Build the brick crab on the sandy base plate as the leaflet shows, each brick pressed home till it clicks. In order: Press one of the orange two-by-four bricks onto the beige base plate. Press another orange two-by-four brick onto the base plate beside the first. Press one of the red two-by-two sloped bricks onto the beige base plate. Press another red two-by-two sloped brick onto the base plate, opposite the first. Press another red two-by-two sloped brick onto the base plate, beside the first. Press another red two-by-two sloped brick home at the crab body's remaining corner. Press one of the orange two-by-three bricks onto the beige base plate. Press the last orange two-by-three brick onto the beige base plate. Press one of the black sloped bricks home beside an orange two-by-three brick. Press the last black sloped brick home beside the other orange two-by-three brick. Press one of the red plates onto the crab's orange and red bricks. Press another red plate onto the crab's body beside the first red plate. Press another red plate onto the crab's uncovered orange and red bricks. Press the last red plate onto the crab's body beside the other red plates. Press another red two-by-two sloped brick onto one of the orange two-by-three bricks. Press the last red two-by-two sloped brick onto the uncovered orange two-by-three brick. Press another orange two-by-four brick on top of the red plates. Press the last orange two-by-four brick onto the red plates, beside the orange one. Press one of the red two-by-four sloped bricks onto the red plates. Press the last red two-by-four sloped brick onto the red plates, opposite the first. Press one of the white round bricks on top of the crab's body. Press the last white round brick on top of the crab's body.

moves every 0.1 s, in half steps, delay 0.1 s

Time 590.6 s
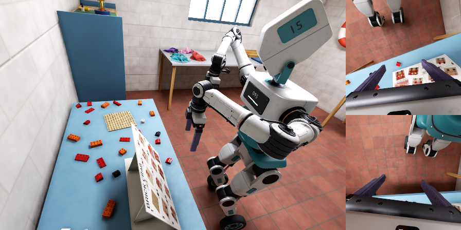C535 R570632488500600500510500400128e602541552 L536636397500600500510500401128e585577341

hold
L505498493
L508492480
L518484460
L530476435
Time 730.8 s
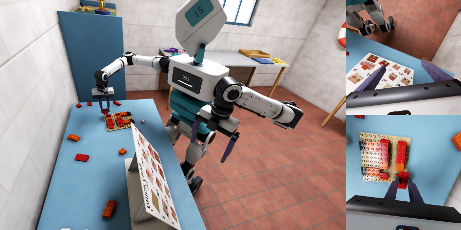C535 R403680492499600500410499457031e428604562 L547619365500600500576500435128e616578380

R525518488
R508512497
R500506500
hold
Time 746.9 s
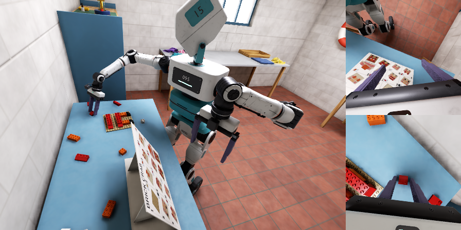C535 R372690501481594471417500555048e433601572 L547619365500600500576500435128e616578380

R500472502521500487500
R502476502536500476500
R502484500538500475500e460520413
R500490498531500480500e468514418
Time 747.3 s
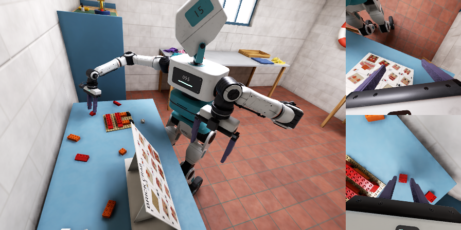C535 R373685501495600492417500555048e427604560 L547619365500600500576500435128e616578380

R500494498519500489500e482506449
R500500500506500496500
R500500502
hold
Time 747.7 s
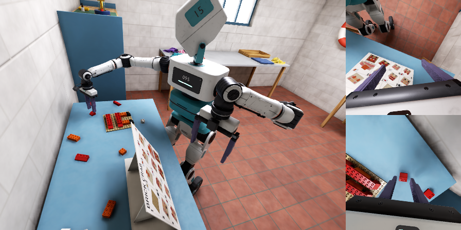C535 R373684501500600500417500555048e425605554 L547619366500600500576500435128e616578380

hold
R500486500
R500474500500500500504
R500490498
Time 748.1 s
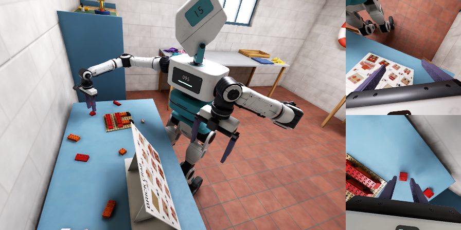C535 R373681501500600500417500555048e425604555 L547619365500600500576500435128e616578380

R502514498
R502522498
R500516500500498500500
R500508500
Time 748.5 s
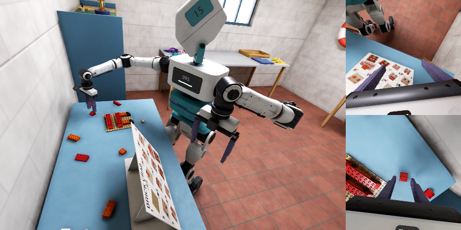C535 R373684501500600500416500555052e425605554 L547619365500600500576500435128e616578380

R500504500
hold
hold
hold
R500510498500500500494
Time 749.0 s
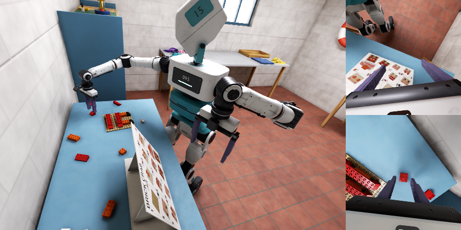C535 R373685501500600500416500555052e425605554 L547619365500600500576500435128e616578380

R500522498
R500528498
R498528498
R500518500
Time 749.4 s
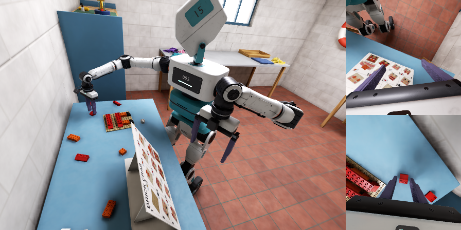C535 R373690500500600500416500555046e425607552 L547619365500600500576500435128e616578380

R500506502500500500460
R500500500500500500460
R500500500500500500490
R500500500500500500490
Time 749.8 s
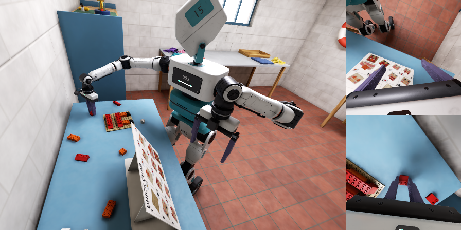C535 R373691500500600500416500555031e425608552 L547619365500600500576500435128e616578380

R500496500500500500490
R500478500
R502456500500498500500
R520438495500486500500
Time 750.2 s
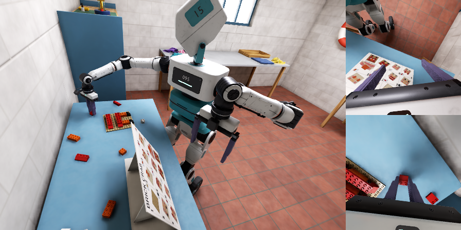C535 R373688500500600500416500554031e425606554 L547619365500600500576500435128e616578380

R541434487500468500500
R561454484502440498500
R576478479500418498500
R576494479500410498500
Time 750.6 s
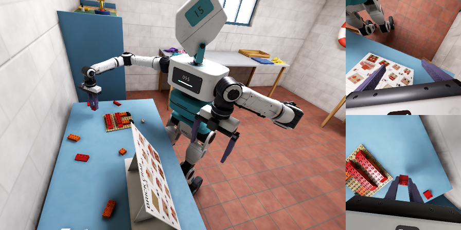C535 R383676497499600500403499522031e427602560 L547619365500600500576500435128e616578380

R572500481500408498500
R565502483500408498500
R563500482500408498500
R561500482500408498500
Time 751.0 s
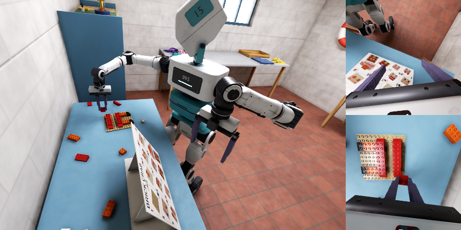C535 R397676494499600500408499461031e428602563 L547619365500600500576500435128e616578380

R561502484500408498500
R561502484500408498500e498492498
R563500482500410498500e498494498
R570498481500410500500
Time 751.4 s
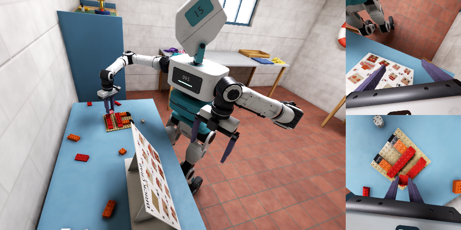C535 R411676490500600500456500410031e428601563 L547619366500600500576500435128e616578380

R575502481500408500500
R582504478500414498500
R586510476502426498500
R572518481500456500500
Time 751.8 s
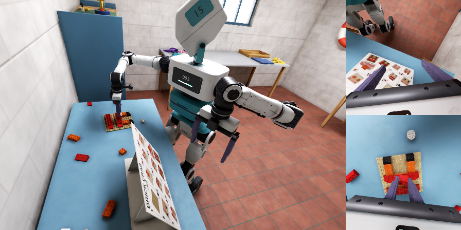C535 R428676486500600499524500403031e427602561 L547619366500600500576500435128e616578380

R549524487500486500500
R524520494
R506512496
hold
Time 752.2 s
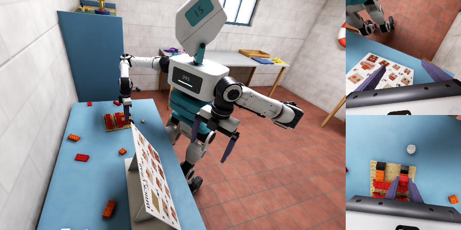C535 R439681482500600500542500409031e426606556 L547619365500600500576500435128e616578380

hold
hold
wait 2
R500508500
R498516500
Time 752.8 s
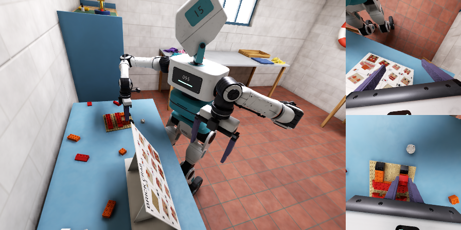C535 R439682482500600500542500409031e426606556 L547619365500600500576500435128e616578380

R500518502
R500512504
R498504500
R496502496
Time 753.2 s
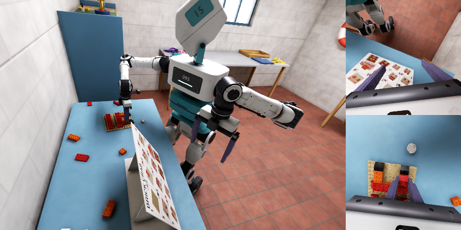C535 R439684482500600500542500409031e426607556 L547619365500600500576500435128e616578380

R496500494
R500500494
R504502502
R505506510
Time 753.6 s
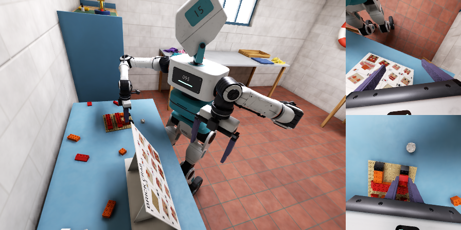C535 R439684482500600500542500409031e426607555 L547619365500600500576500435128e616578380

R503512508
R500520502
R500520502
R500516502
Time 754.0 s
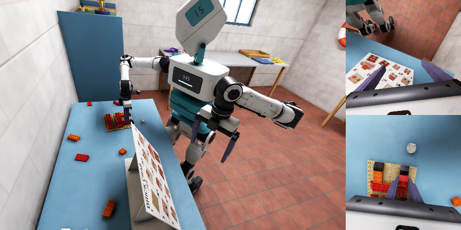C535 R439685482500600500542500409031e426607556 L547619366500600500576500435128e616578380

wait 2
R500508502500500500505
R500502500500500500512
R500500500
hold
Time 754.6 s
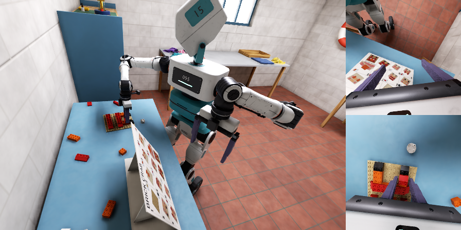C535 R439685482500600500542500409043e426607555 L547619365500600500576500435128e616578380

hold
R500496500
R500476500
R496454502500502500518
R471448516500510500500
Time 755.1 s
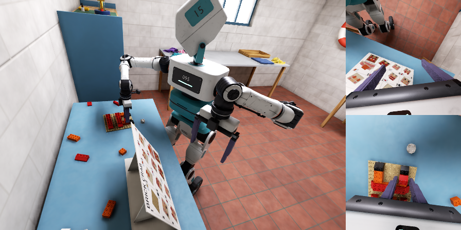C535 R439681482500600500542500409043e426605556 L547619365500600500576500435128e616578380

R439452534500520498500
R416470548500534498500
R404488555500546500500
R398498559500554500500
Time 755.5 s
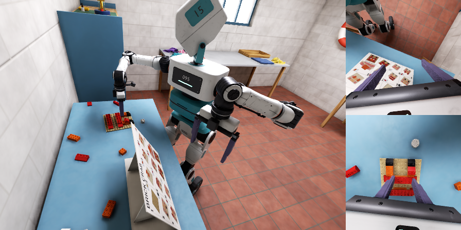C535 R425673491500600500523500403061e430600567 L547619366500600500576500435128e616578380

R396500559502562500500
R396500559502566500500
R396500559500568502500
R396500559500570502500
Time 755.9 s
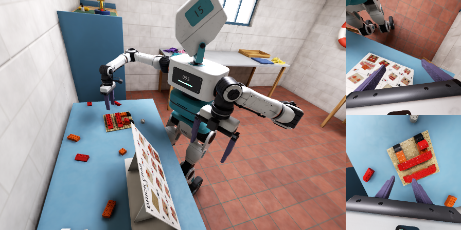C535 R401672504501600500475500403061e433598572 L547619365500600500576500435128e616578380

R396500559502570502500
R396502557502566502500
R398502557502560502500e486504477
R400504557500552502500e482502469
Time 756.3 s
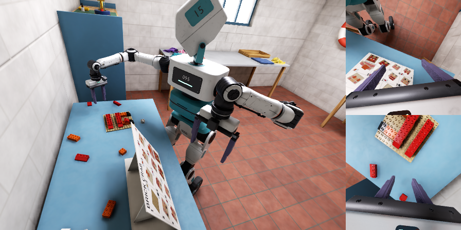C535 R378673517501600500429501429061e431599568 L547619365500600500576500435128e616578380

R404506553500544504500
R417518544502530502500
R434530533502516502500
R463542517502506504500
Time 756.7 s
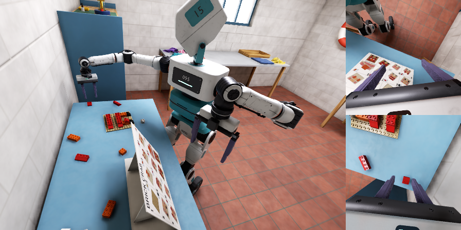C535 R359675528501600499412501453061e426602557 L547619366500600500576500435128e616578380

R488550505
R498538500502500502500
R498522498
hold
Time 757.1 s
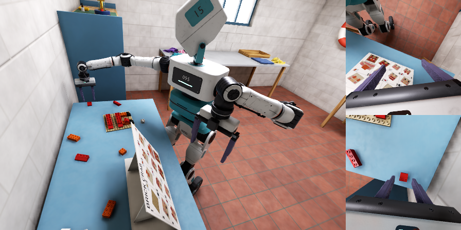C535 R355684530500600500411500455061e425605555 L547619365500600500576500435128e616578380

R500504498
hold
R500500500
hold
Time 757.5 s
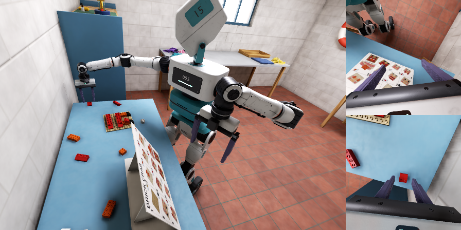C535 R355685530500600500411500455061e425605555 L547619365500600500576500435128e616578380

hold
R502510500500506500486
R502522500500512500500
R502528500500510500500
R500528500
